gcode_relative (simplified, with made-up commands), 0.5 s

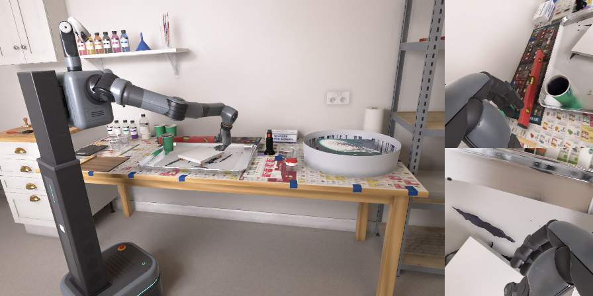R 619 -331 124, 2 88 -48, 0 -48 -88, 20, tips 17 28 124, 25 65 124, 6 65 125, -14 65 121. L 463 279 340, -1 -1 -100, -94 34 1, 58, tips 17 -10 123, 27 -84 124, 6 -84 124, -13 -40 66. Base. Camera -519 -1362 603, 71 63 -31, 64 -76 -6

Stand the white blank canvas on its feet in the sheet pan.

T1 G91 G1 X-0.6 Y-9.3 Z47.5 A0.0 B0.0 C0.0 S20.1
T2 G91 G1 X0.0 Y0.0 Z0.0 A0.0 B0.0 C0.0 S57.2
